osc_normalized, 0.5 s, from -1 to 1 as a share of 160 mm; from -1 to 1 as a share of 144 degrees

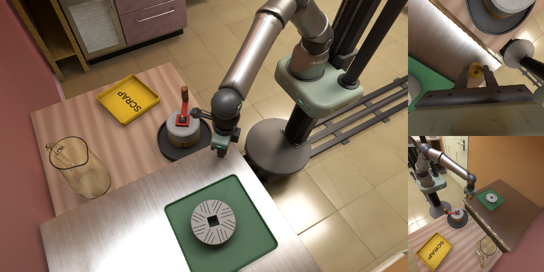R 598 229 174, -1 0 -100, -71 -70 1, 35. Base. Camera 858 595 944, -25 -48 -84, -88 48 0

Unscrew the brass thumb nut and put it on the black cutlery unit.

[0.003, 0.013, -0.121, 0.000, 0.000, 0.000, 1.00, 0.000, 0.000, 0.000]
